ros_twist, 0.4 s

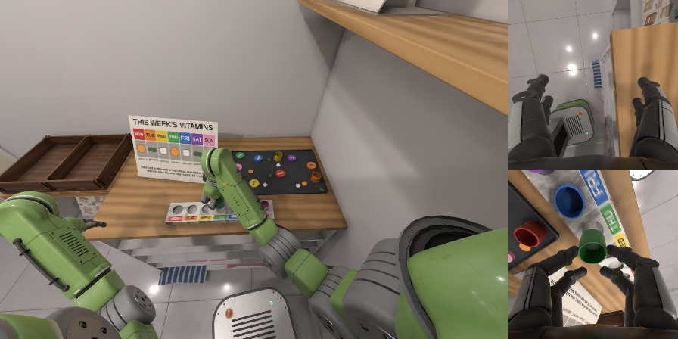R 491 73 96, 15 19 -97, -78 63 0, 37, tips 18 -27 147, 18 26 147, -18 18 145, -18 -18 145. L 383 503 113, 8 27 -96, 96 -29 0, 126, tips 18 74 147, 18 -74 147, -18 -74 147, -18 74 147. Base. Camera 109 -13 692, 64 -12 -76, -19 -98 0

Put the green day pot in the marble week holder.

right_twist: {linear: {x: -0.003, y: 0.001, z: -0.048}, angular: {x: 0.00, y: 0.00, z: 0.00}}
right_gripper: {position: 0.022}
right_thumb: {thumb_x: 0.000, thumb_y: 0.005, thumb_z: 0.000}
right_index: {index_x: 0.000, index_y: -0.004, index_z: -0.001}
right_middle: {middle_x: 0.000, middle_y: -0.004, middle_z: -0.001}
right_ring: {ring_x: 0.000, ring_y: 0.005, ring_z: -0.002}
left_twist: {linear: {x: 0.000, y: 0.000, z: 0.000}, angular: {x: 0.00, y: 0.00, z: 0.00}}
left_gripper: {position: 0.126}
left_thumb: {thumb_x: 0.000, thumb_y: 0.000, thumb_z: 0.000}
left_index: {index_x: 0.000, index_y: 0.000, index_z: 0.000}
left_middle: {middle_x: 0.000, middle_y: 0.000, middle_z: 0.000}
left_ring: {ring_x: 0.000, ring_y: 0.000, ring_z: 0.000}
cmd_vel: {linear: {x: 0.000, y: 0.000}, angular: {z: 0.000}}
